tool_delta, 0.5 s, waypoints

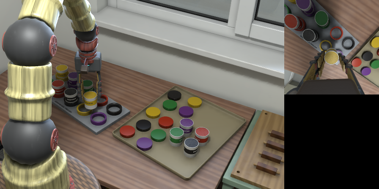R -175 999 1310, 0 100 -2, 100 0 -1, 49. Base. Camera 1117, 1 60 80, 100 -2 0

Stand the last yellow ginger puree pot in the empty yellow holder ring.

R524470521500501500497 B500500500
